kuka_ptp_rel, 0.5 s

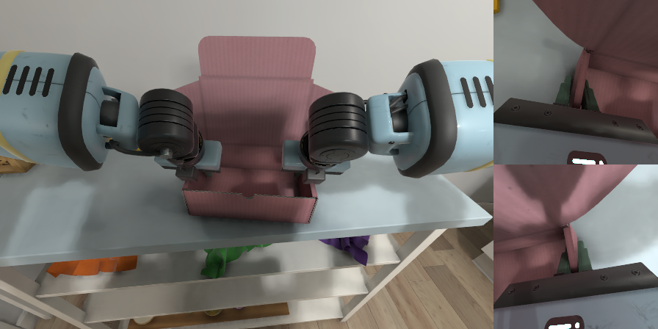R joints 146 31 -108 112 71 -74 89, 576 -125 25, 54 -4 -84, -8 -100 0, 9. L joints 148 28 -112 109 -105 67 -101, 582 100 23, 52 -3 -85, -9 -100 -2, 19. Torso joints 302. Base. Head 0 40. Camera 230 0 333, 77 0 -64, 0 -100 0

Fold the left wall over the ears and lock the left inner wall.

R: GRIP(6.4)
L: PTP_REL {A1 -0.18, A2 0.35, A3 0.59, A4 -0.36, A5 1.03, A6 -0.46, A7 -0.63}
L: GRIP(12.9)
